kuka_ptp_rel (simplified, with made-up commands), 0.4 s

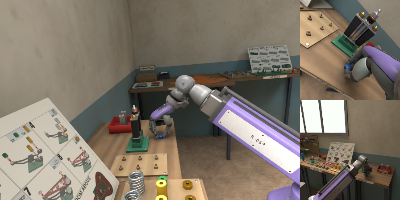R joints 47 123 27 18 -89 -25, 454 -329 835, 0 0 -100, 96 -29 0, 14, tips 15 33 122, 24 63 123, 6 61 123, -8 31 75, -18 31 68. Torso joints 263. Base. Camera 632 365 1181, -20 -94 -26, -97 23 -9

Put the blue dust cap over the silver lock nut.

PTP_REL {A1 0.00, A2 4.12, A3 25.9, A4 0.03, A5 -3.92, A6 1.24}
GRIP(0.1)
SET_thumb({thumb_x -0.8, thumb_y -3.9, thumb_z 1.8})
SET_index({index_x 0.0, index_y 2.7, index_z 0.0})
SET_middle({middle_x 0.1, middle_y 1.7, middle_z 0.6})
SET_ring({ring_x 0.3, ring_y -1.2, ring_z -4.4})
SET_little({little_x 0.4, little_y -1.0, little_z -5.3})
